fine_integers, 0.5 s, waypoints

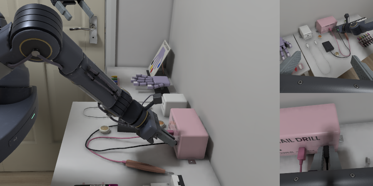R 669 -51 55, 78 11 -62, 13 -99 0, 11. L 315 251 366, 68 -41 -61, -46 -88 7, 110. Camera 564 -756 572, -1 89 -45, 100 4 6
66885,-5052,5464,-27680,-1815,-13383,1128,31509,25098,36643,25320,-5751,12204,11000

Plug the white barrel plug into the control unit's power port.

66425,-5041,5897,-27677,-1893,-13550,2528,31416,25081,36642,25316,-5762,12217,11000
